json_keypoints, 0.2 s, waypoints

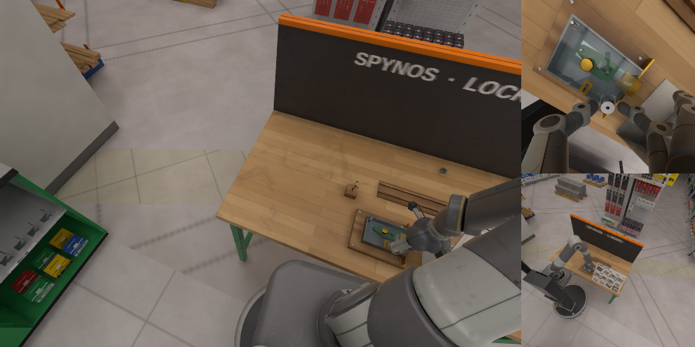R 361 -211 926, 0 0 -100, 46 -89 0, 32, tips 0 -29 176, 30 111 167, 0 26 178, -30 111 168. Base. Head 17 58. Camera 7 177 1735, 51 16 -84, 29 -96 0
{"arm": {"points": [360.7, -210.6, 1045.6, 348.9, -187.4, 925.5, 372.9, -234.0, 925.6], "thumb": [0.0, -29.3, 175.8], "index": [30.3, 111.5, 167.2], "middle": [0.0, 26.4, 178.3], "ring": [-30.3, 111.3, 167.5]}, "base": [0.0, 0.0, 0.000], "head": [0.297, 1.004]}

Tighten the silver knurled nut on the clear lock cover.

{"arm": {"points": [360.6, -210.2, 1046.6, 335.9, -200.8, 926.6, 385.9, -219.7, 926.7], "thumb": [0.0, -29.8, 175.7], "index": [30.3, 123.2, 158.3], "middle": [0.0, 26.6, 178.2], "ring": [-30.3, 124.0, 157.8]}}
